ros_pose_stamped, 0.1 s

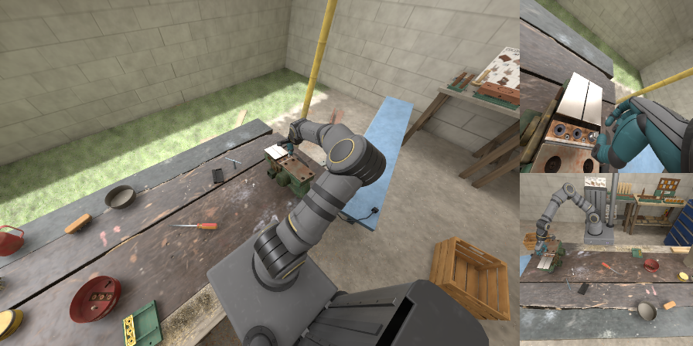R 382 -376 964, -15 2 -99, 82 -56 -13, 8, tips 15 24 90, 15 54 92, 5 37 62. Base. Head -38 52. Camera -2 111 1561, 49 -39 -78, -62 -78 0
pose: {position: {x: 0.3824, y: -0.3757, z: 0.9637}, orientation: {x: -0.881, y: -0.466, z: 0.063, w: 0.042}}
gripper: {position: 0.0084}
thumb: {thumb_x: 0.0146, thumb_y: 0.0245, thumb_z: 0.0901}
index: {index_x: 0.0145, index_y: 0.0545, index_z: 0.0917}
middle: {middle_x: 0.0054, middle_y: 0.0365, middle_z: 0.0620}
base: {forward: 0.0000, left: 0.0000, turn_left: 0.000}
head: {pan: -0.669, tilt: 0.899}

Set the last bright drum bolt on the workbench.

pose: {position: {x: 0.3817, y: -0.3759, z: 0.9535}, orientation: {x: -0.857, y: -0.508, z: 0.064, w: 0.049}}
thumb: {thumb_x: 0.0146, thumb_y: 0.0246, thumb_z: 0.0901}
index: {index_x: 0.0145, index_y: 0.0544, index_z: 0.0916}
middle: {middle_x: 0.0054, middle_y: 0.0367, middle_z: 0.0615}
base: {forward: 0.0002, left: 0.0000, turn_left: 0.000}
head: {pan: -0.667, tilt: 0.899}
